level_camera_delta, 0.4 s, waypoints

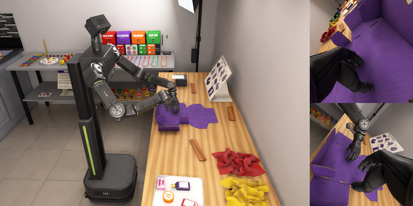R 69 867 1397, 7 98 16, 38 -17 91, 35, tips 12 15 105, 17 63 106, 3 63 105, -11 64 102, -23 65 92. L 114 1022 1609, 1 100 -1, -20 1 98, 51, tips 13 -8 104, 18 -71 105, 3 -71 105, -10 -71 102, -23 -73 92. Base. Camera 1037, -2 51 86, 100 3 0

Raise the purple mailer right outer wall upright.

R500518464507494498499t500500500i500500500m500500500r500500500l500499500 L499508502501500501485t498497500i500501500m501502500r500499500l500499500 B500500500
